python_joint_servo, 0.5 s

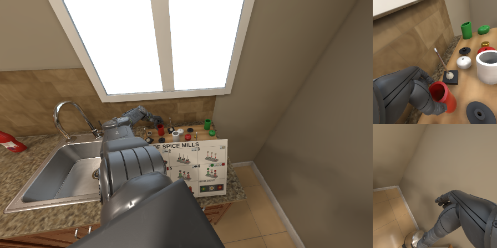R joints -9 133 43 117 112 -68 54, 429 -199 1472, 0 0 -100, 100 0 0, 81, tips 13 -10 103, 18 89 104, 3 90 105, -11 90 102, -24 88 86. L joints -21 66 16 38 119 -46 -47, 284 740 997, 9 -18 -98, -88 -47 0, 28, tips 13 -11 105, 12 -66 105, 5 -37 55, -8 -34 50, -18 -33 45. Torso joints 940. Base. Head 58 42. Camera 96 73 1618, 39 63 -67, 85 -53 0
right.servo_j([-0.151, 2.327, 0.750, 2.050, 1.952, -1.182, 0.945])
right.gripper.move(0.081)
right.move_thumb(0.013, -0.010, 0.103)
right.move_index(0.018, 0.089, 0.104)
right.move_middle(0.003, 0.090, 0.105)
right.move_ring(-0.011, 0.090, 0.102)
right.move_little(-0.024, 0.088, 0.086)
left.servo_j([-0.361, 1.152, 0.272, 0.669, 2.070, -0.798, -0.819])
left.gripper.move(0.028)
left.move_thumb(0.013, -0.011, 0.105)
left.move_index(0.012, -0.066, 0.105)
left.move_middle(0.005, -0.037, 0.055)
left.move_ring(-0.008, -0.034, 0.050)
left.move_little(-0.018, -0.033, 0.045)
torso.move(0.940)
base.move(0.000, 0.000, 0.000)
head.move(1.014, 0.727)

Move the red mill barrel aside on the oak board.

left.servo_j([-0.592, 1.199, 0.390, 0.785, 2.073, -0.686, -0.586])
left.gripper.move(0.013)
left.move_thumb(0.015, -0.034, 0.100)
left.move_index(0.015, -0.044, 0.100)
left.move_middle(0.005, -0.038, 0.053)
left.move_ring(-0.008, -0.035, 0.048)
left.move_little(-0.018, -0.035, 0.043)
